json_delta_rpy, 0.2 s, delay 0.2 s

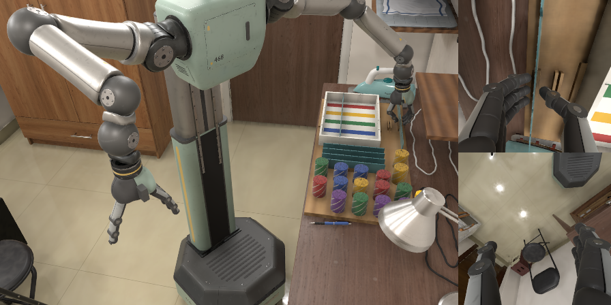R 420 -523 1188, 0 0 -100, 0 100 0, 126, tips 0 -75 145, 23 74 147, 0 74 147, -23 74 147. L 344 731 823, 9 7 -99, -81 -58 -12, 14, tips 0 17 145, 23 -15 147, 0 -15 147, -23 -15 147. Base. Camera 1081 -757 1880, -63 47 -61, 64 76 -7

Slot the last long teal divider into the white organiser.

{"left": {"grip": 0.00, "thumb": {"thumb_x": 0.0, "thumb_y": -3.3, "thumb_z": 0.6}, "index": {"index_x": 0.0, "index_y": 4.0, "index_z": 0.1}, "middle": {"middle_x": 0.0, "middle_y": 4.0, "middle_z": 0.1}, "ring": {"ring_x": 0.0, "ring_y": 4.0, "ring_z": 0.1}}}
